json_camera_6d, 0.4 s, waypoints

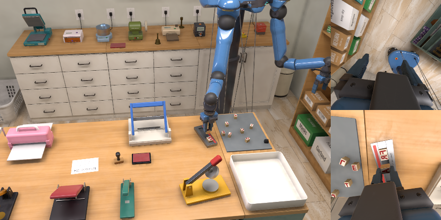R 258 117 1820, 0 81 59, -93 21 -29, 25. L 1107 -146 2145, 0 80 60, -90 26 -36, 94. Base. Camera 1266, 0 -80 -60
{"right": {"position": [0.258, 0.117, 1.820], "rotation": [0.356, 0.553, -0.753, -0.935, 0.211, -0.286], "gripper": 0.025}, "left": {"position": [1.107, -0.146, 2.145], "rotation": [0.443, 0.537, -0.718, -0.897, 0.264, -0.355], "gripper": 0.094}, "base": [0.000, 0.000, 0.000]}

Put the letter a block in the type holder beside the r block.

{"right": {"position": [0.258, 0.128, 1.828], "rotation": [0.356, 0.554, -0.753, -0.934, 0.209, -0.288], "gripper": 0.000}, "left": {"position": [1.107, -0.147, 2.145], "rotation": [0.443, 0.537, -0.718, -0.897, 0.264, -0.355], "gripper": 0.094}, "base": [0.000, 0.000, 0.000]}
